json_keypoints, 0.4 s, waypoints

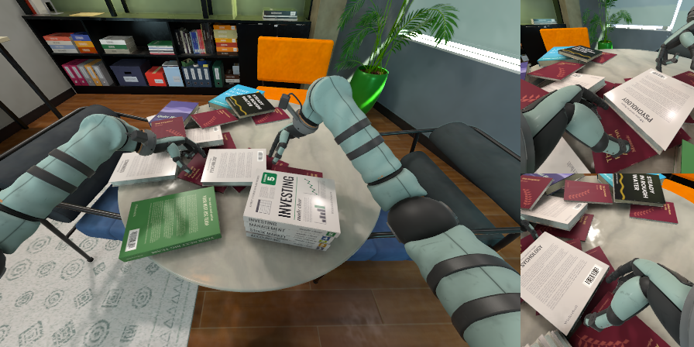R 674 -61 806, -44 49 -76, 88 5 -48, 41, tips 13 3 104, 13 76 106, 5 37 63. L 682 158 782, -29 -62 -73, -93 37 5, 41, tips 13 -3 104, 13 -76 105, 5 -37 62. Base. Head -3 24. Camera 294 -4 1146, 68 -4 -73, -4 -100 2
{"right": {"points": [726.4, -119.0, 896.8, 646.9, -62.2, 820.7, 700.5, -59.3, 791.4], "thumb": [12.7, 2.6, 104.2], "index": [12.9, 75.9, 105.5], "middle": [5.3, 36.7, 62.8]}, "left": {"points": [716.5, 233.2, 869.4, 653.5, 169.5, 784.0, 710.2, 147.1, 780.7], "thumb": [12.9, -2.8, 104.2], "index": [12.8, -75.8, 105.4], "middle": [5.4, -37.0, 62.1]}, "base": [0.0, 0.0, 0.000], "head": [-0.044, 0.415]}

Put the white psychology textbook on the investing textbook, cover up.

{"right": {"points": [726.7, -111.8, 891.7, 647.2, -55.0, 815.6, 701.0, -52.1, 786.2], "thumb": [12.6, 2.6, 104.2], "index": [12.8, 75.9, 105.5], "middle": [5.4, 36.7, 62.9]}, "left": {"points": [716.0, 226.7, 863.7, 653.3, 162.9, 778.3, 709.6, 140.8, 775.0], "thumb": [13.6, -2.7, 104.0], "index": [13.5, -75.7, 104.8], "middle": [5.4, -37.1, 62.3]}, "base": [0.1, -0.1, 0.000]}
